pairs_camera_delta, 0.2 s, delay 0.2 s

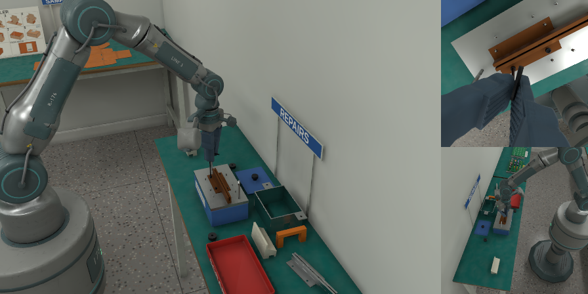R -33 30 1334, 2 85 52, -46 47 -75, 3. Base. Camera 898, -3 -85 -53

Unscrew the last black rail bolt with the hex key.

position x=+0 y=-12 z=-8 rotation rx=-0.1 ry=-0.1 rz=+0.1 grip=-3
